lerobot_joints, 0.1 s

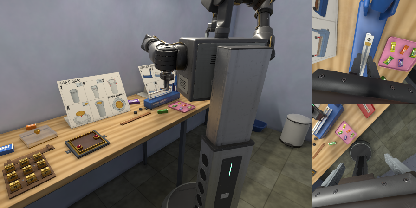R joints 143 26 -90 121 -84 53 -173, 353 -157 477, 0 0 -100, 0 -100 0, 110. L joints 97 3 -116 68 -69 16 97, 603 82 117, 0 0 -100, -86 -50 0, 17. Torso joints 775. Base. Camera -726 507 563, 89 -23 -39, -24 -97 1
{"right_j1.pos": 143.0, "right_j2.pos": 26.1, "right_j3.pos": -90.3, "right_j4.pos": 120.6, "right_j5.pos": -83.7, "right_j6.pos": 52.5, "right_j7.pos": -172.5, "right_grip.pos": 100, "left_j1.pos": 96.8, "left_j2.pos": 2.9, "left_j3.pos": -115.5, "left_j4.pos": 67.8, "left_j5.pos": -68.9, "left_j6.pos": 15.6, "left_j7.pos": 96.5, "left_grip.pos": 15, "t1.pos": 775.2, "forward.pos": 0.0, "left.pos": 0.0, "turn_left.pos": 0.0}

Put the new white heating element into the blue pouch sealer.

{"right_j1.pos": 143.0, "right_j2.pos": 26.2, "right_j3.pos": -90.2, "right_j4.pos": 120.6, "right_j5.pos": -83.7, "right_j6.pos": 52.5, "right_j7.pos": -172.5, "right_grip.pos": 100, "left_j1.pos": 96.7, "left_j2.pos": 2.9, "left_j3.pos": -115.5, "left_j4.pos": 67.9, "left_j5.pos": -68.9, "left_j6.pos": 15.4, "left_j7.pos": 96.8, "left_grip.pos": 0, "t1.pos": 775.2, "forward.pos": 0.0, "left.pos": 0.0, "turn_left.pos": 0.0}
